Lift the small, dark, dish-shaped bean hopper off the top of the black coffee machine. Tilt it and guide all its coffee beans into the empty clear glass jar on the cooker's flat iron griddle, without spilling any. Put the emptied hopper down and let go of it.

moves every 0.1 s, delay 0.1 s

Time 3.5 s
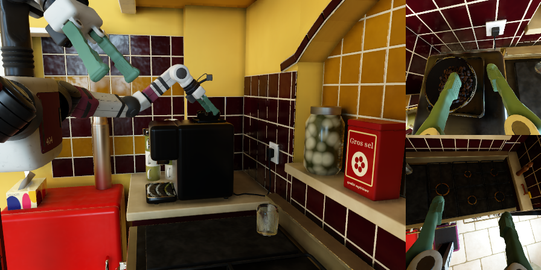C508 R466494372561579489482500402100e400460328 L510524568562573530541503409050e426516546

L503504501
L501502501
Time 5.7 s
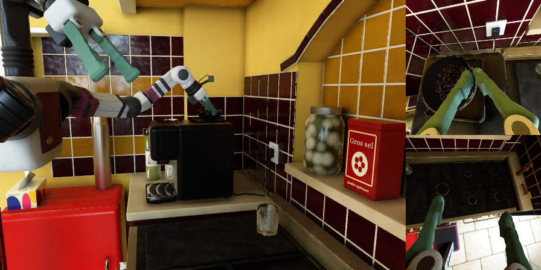C508 R466494372561579489482500402100e400460328 L511525569562573529541502409001e427516545

L506482485501503500500
L509484477500505500500
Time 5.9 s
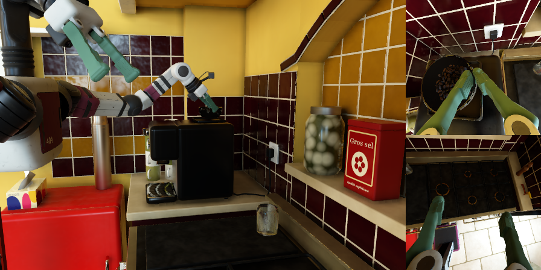C508 R466494372561579489482500402100e400460328 L512521567563572529539503408001e428515545

L513489469500507500500
L517494462500508500500
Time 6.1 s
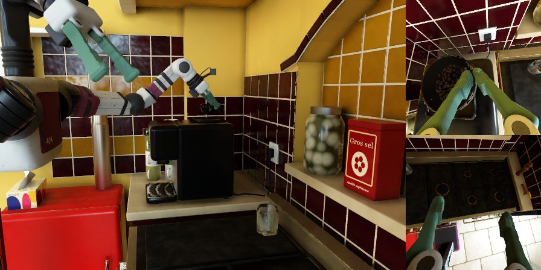C508 R466494372561579489482500402100e400460328 L514518561564572526535503406001e431513543

L519498458500509500500
L519500455501510500500
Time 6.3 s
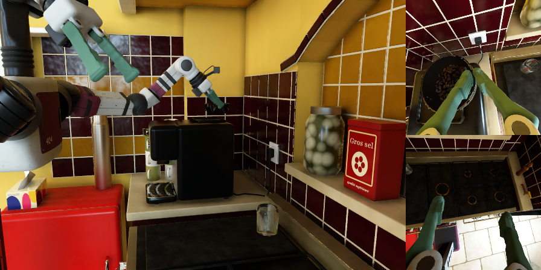C508 R466494372561579489482500402100e400460328 L519517552565572522529503404001e434513540

L519503455501510500500
L519504455500510500500
